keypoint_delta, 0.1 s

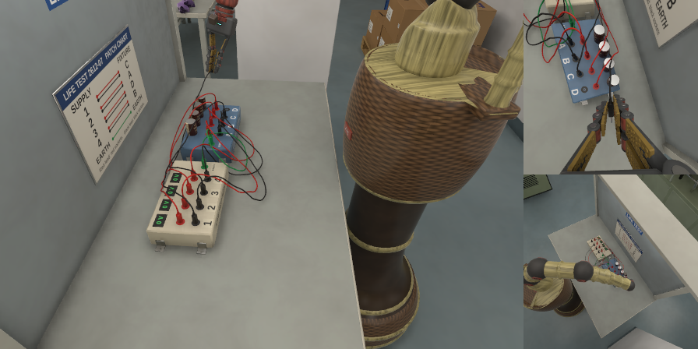R -175 528 1151, -26 94 -20, -93 -19 31, 11. Base. Camera 730, 0 68 73, 100 0 0

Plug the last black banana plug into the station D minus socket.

R535500505463485479485487477 B500500500
